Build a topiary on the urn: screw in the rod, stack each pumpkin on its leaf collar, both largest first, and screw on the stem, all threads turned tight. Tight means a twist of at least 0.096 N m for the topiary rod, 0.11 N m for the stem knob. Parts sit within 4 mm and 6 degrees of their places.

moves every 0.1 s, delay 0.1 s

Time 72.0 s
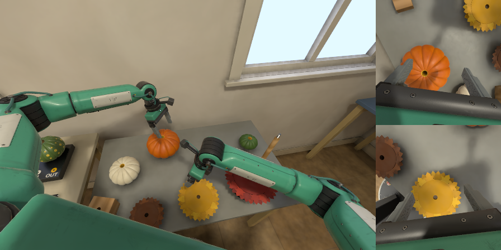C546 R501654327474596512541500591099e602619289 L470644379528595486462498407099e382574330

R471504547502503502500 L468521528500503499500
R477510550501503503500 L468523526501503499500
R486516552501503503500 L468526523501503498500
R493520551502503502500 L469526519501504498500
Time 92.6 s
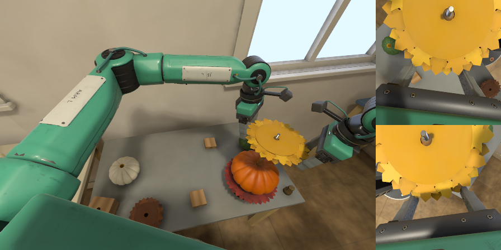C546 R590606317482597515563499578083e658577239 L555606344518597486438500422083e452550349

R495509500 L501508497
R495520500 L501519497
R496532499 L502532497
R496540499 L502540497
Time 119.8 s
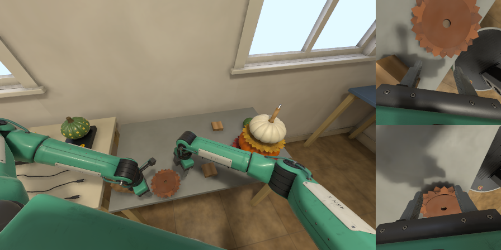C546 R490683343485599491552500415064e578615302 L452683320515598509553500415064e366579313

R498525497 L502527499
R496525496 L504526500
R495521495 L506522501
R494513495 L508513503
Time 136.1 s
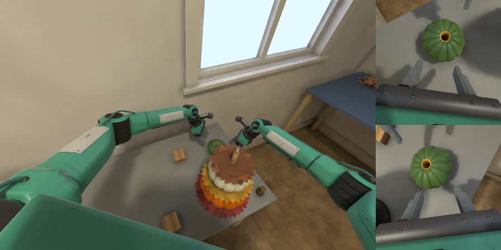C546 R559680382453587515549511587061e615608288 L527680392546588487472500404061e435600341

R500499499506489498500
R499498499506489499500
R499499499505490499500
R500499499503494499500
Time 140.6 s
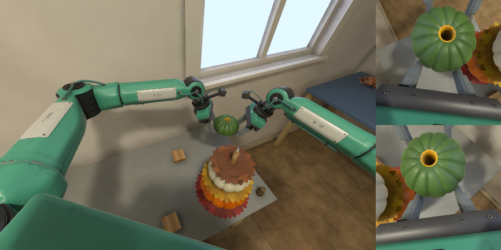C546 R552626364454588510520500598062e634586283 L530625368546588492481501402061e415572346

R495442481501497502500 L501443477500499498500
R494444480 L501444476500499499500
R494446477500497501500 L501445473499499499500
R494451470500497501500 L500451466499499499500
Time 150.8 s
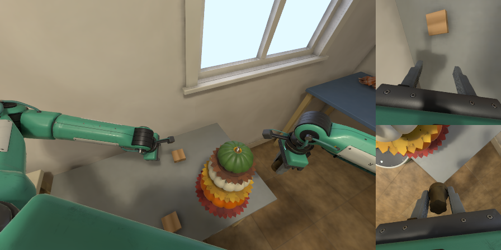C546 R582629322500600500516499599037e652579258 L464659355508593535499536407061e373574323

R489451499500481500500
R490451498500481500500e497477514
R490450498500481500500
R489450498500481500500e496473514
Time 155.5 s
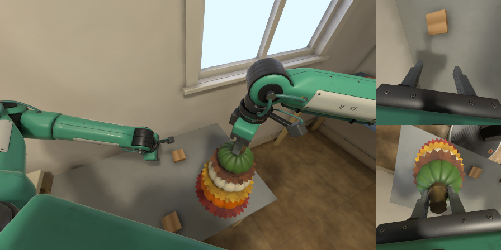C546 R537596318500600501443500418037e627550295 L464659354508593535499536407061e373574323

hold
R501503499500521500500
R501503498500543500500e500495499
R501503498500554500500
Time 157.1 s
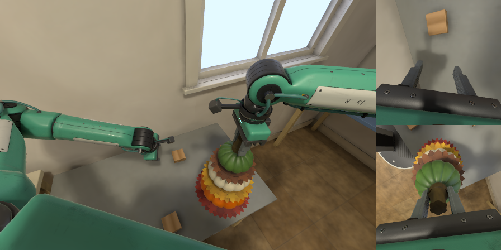C546 R537596318500600500500500600036e627540293 L464659355508593535499536407061e373574323

R499502499500555500500
R499502499500555500500e499490498
R499502499501554500500
R499502499501554500500
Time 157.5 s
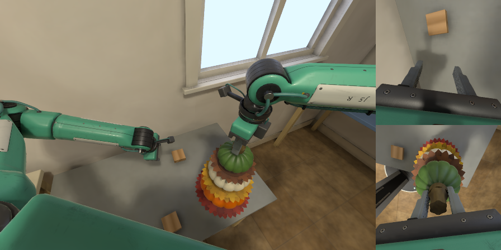C546 R537596318500600500570500571036e627536293 L464659355508593535499536407061e373573324

R499502499500555501500
R499502499500555501500
R499502499500555500500e498488498
R499502499500555500500
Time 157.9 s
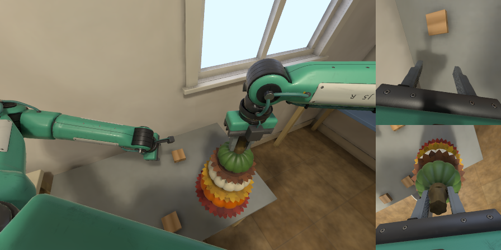C546 R537596318500600500600500501036e626532291 L464659355508593535499536407061e373574323

R499502499500555500500
R499502499500555500500
R499502499500556501500
R499502499500555501500e497488497
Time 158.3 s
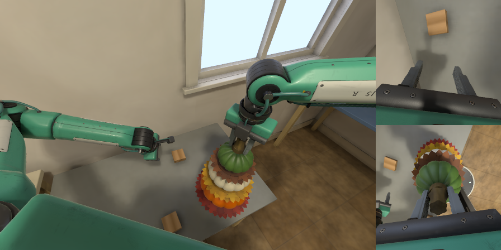C546 R537596318500600500572500430036e625527290 L464659355508593535499536407061e373574323

R499502499500552500510
R499502498500533500500
hold
R501499499
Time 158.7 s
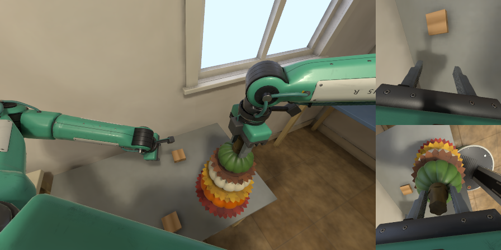C546 R537597318500600500521500402046e624522289 L464659354508593535499536407061e374574323

hold
hold
R500499498
hold
hold
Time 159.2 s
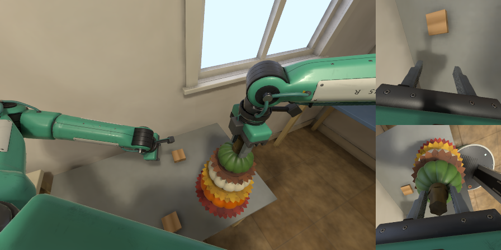C546 R537597318500600500521500402046e624522289 L464659354508593535499536407061e373574323

R501499499500478500500
R501499499500455500500
R501500499500444500500e503514504
R501500499500443500500
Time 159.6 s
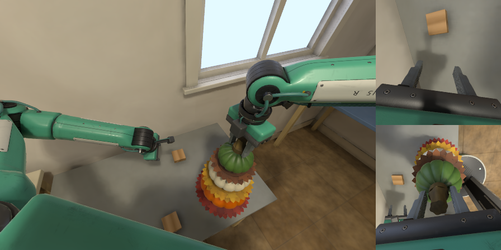C546 R537597318500600500558500419046e625525290 L464659354508593535499536407061e373574323

R501499499501443500500
R501499498501443500500e504512502
R501499498500442500500
R501499499500443500500
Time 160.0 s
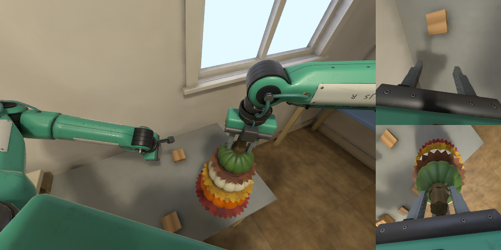C546 R537597318500600501599500487046e626530291 L464659354508593535499536407061e373574323

R501499499500443500500
R501499499500443500500e500510503
R500499499500442500500
R500499498500442500500
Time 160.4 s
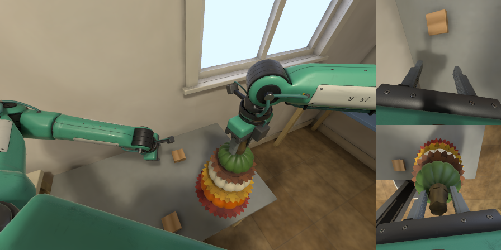C546 R537596318500600500577500564046e627535292 L464659354508593535499536407061e373574323

R501500498500443500500e501511502
R501499499500443500500
R501499499500442500500
R500499499500442500500e502510502
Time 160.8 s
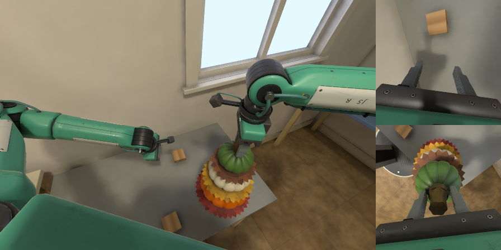C546 R537596318500600500505500600046e627538293 L464659354508593535499536407061e373573323

R500500498500443500500
R501499499500443500500
R501499499500443500500e502509501
R501499499500443500500
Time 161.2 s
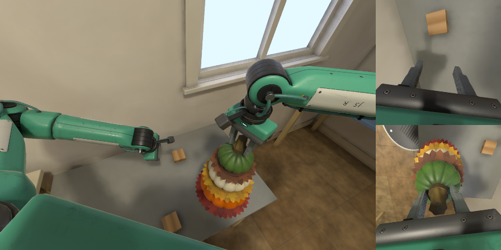C546 R537596318500600500430500571046e627543294 L464659354508593535499536407061e373574323

R500499498500442500500
R500499498500446500500e501507501
R501499499500466500500
R501499499500487500500
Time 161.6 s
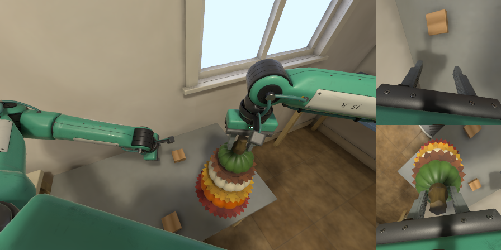C546 R537596318500600500400500502046e628546294 L464659354508593535499536407061e373574323

hold
R500499499500500500487
hold
hold
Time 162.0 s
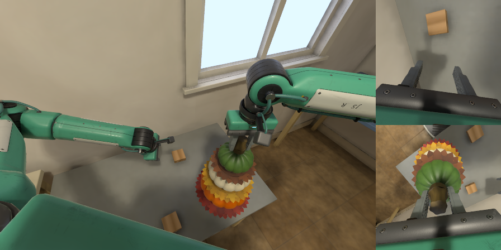C546 R537596318500600500400500497037e628546294 L464659354508593535499536407061e373574323

hold
R501499498501504500494
R501499498501523500500
R500499499500544500500
R500499499500555500500
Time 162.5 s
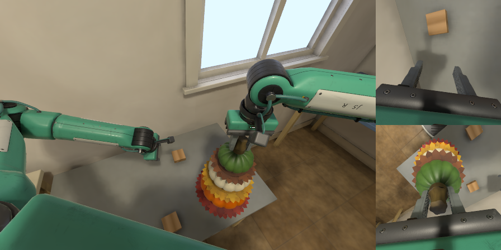C546 R537596318500600501400500510037e628546294 L464659354508593535499536407061e373574323

R500499498500557500500e501491498
R500499498500557500500
R500499499500557500500
R500499499500557500500
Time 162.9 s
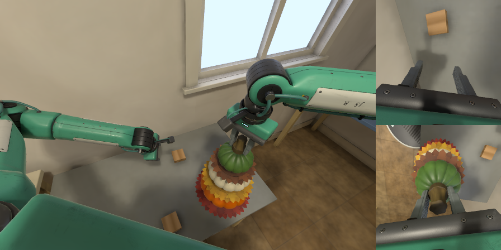C546 R537596318500600500438500579037e627542294 L464659354508593535499536407061e373574323

R500499499500557500500e500490498
R500499499500557500500
R500499499500558500500
R500499499500558500500
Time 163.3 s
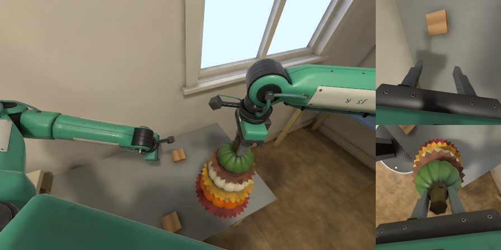C546 R537596318500600500515500599037e627538293 L464659355508593535499536407061e373574323

R500499499500557500500e500488497
R500499499501556500500
R500499499501557500500
R500499499500558500500
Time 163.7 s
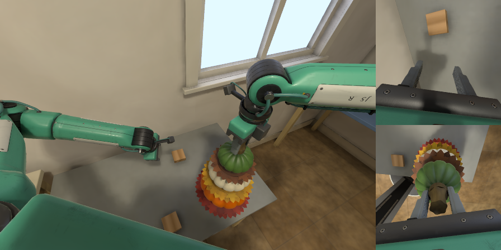C546 R538596318500600500583500556037e627534292 L464659355508593535499536407061e373574323

R500499499500558500500
R500499499500557500500e498488497
R500499499501557500500
R500499499501557500500
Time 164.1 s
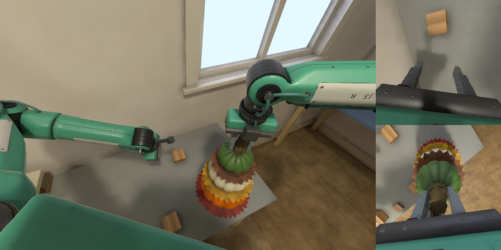C546 R537596318500600500597500477037e626530291 L464659354508593535499536407061e373574323

R500499499500557500500
R500499499500557501500e495486497
R500499499500554501510
R500499499500535500509
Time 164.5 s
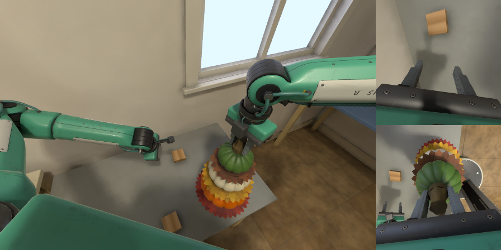C546 R537596318500600500549500413037e625524289 L464659354508593535499536407061e373574323

hold
R500499498500502500500
hold
hold
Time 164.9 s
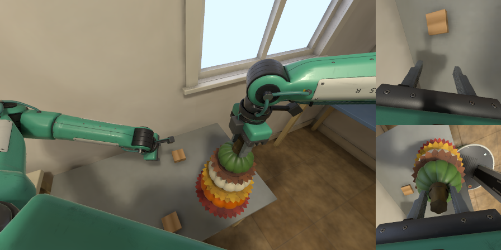C546 R537596318500600500520500402046e624522289 L464659354508593535499536407061e373574323

R501500499
hold
hold
R501499498500477500500
R501499498500454500500
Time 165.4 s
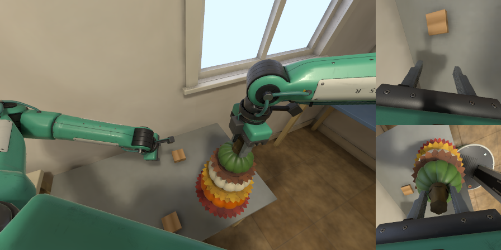C546 R537596318500600500523500403046e624522289 L464659354508593535499536407061e373574323

R501499499500443500500
R501499499501443500500e503513503
R501500499501443500500
R500500498500442500500
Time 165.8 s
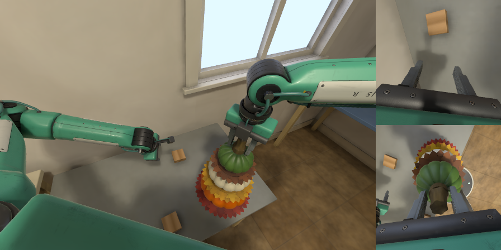C546 R537596318500600500586500449046e626527290 L464659354508593535499536407061e373573323

R500499499500442500500e501512504
R501499499500442500500
R501499499500443500500
R501500498500443500500e503512502
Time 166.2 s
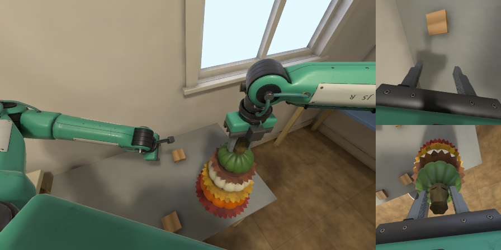C546 R537596318500600500596500529046e627532291 L464659354508593535499536407061e373574323

R501499499500442500500
R501499499500443500500
R500500499500443500500e501511503
R500500498500443500500
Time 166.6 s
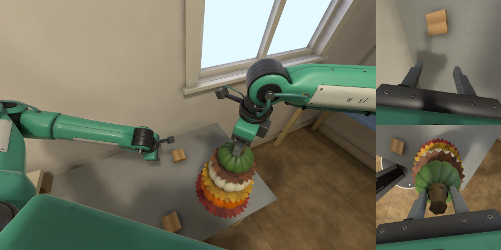C546 R537596318500600500543500590046e627537292 L464659354508593535499536407061e373574323

R501499498500443500500
R501499499500443500500e502509501
R501500499500443500500
R500499499500443500500
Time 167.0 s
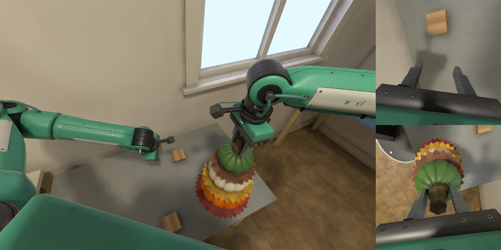C546 R538596318500600500464500593046e627541293 L464659354508593535499536407061e373574323

R500499498500442500500e501511502
R501500499500442500500
R501500499500442500500e501508501
R501500498500446500500
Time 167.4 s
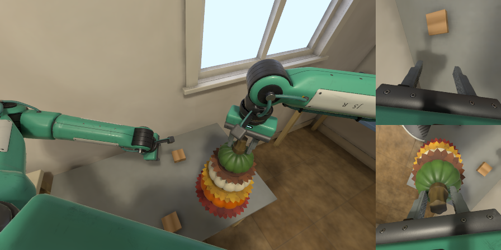C546 R538596318500600500406500535046e628545294 L464659354508593535499536407061e373574323

R500499498500466500500
R500499499
hold
R501499499500500500487
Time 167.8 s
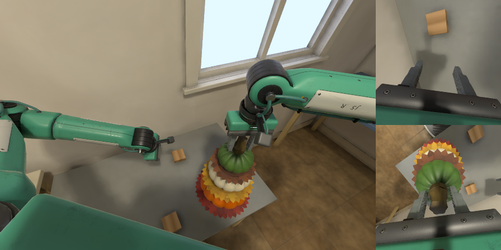C546 R537596318500600500400500495046e628547294 L464659354508593535499536407061e373574323

hold
hold
hold
R501499498500504500500
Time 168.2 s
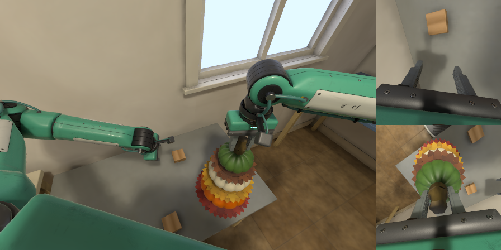C546 R538596318500600500400500495037e628547294 L464659354508593535499536407061e374574323

R501500498500523500494
R501500498500544500500e499493499
R501500498500556500500
R500500499500558500500
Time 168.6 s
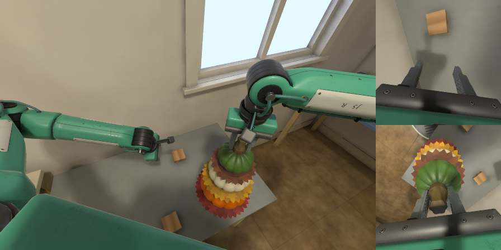C546 R538596318500600500407500536037e628546294 L464659354508593535499536407061e373574323

R500500499500557500500
R500499498500557500500e500490498
R500499498501558500500
R500499499501558500500
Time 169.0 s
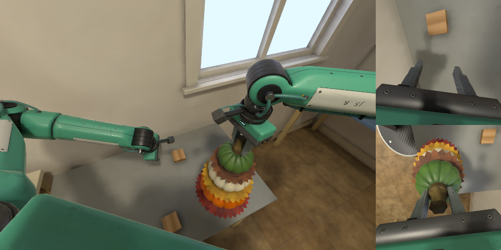C546 R537596318500600500464500593037e627542293 L464659354508593535499536407061e373574323

R500499499500557500500
R500500499500558501500e500490497
R500500499501557500500
R500499499500557500500
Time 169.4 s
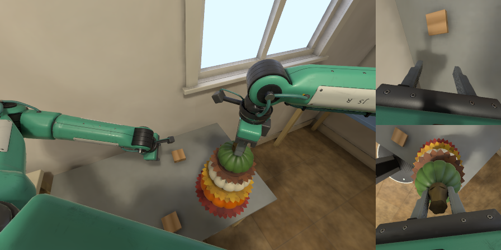C546 R538596318500600500544500590037e627538293 L464659354508593535499536407061e373574323

R500499499500558500500
R500499499500558500500
R500500499500558500500e497488498
R500500499500557500500
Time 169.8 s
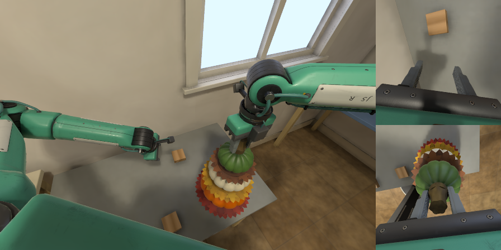C546 R538596318500600500596500528037e627534292 L464659355508593535499536407061e373574323

R500499499500557500500
R500499500500557500500
R500499499500558500500
R500499499500557500500e497487497
